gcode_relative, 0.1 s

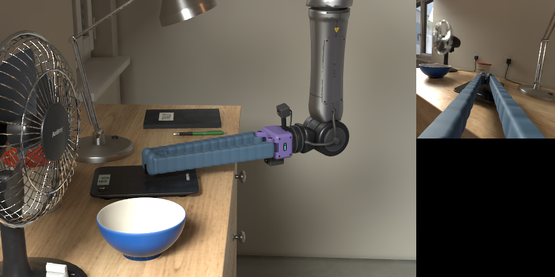R 561 -715 55, 95 -32 -1, -32 -95 1, 5. Camera 1371 399 539, -62 -72 -30, -76 65 -1

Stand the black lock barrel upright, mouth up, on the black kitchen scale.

G91 G1 X-0.3 Y0.1 Z-1.2 A0.0 B0.0 C0.0 S3.6
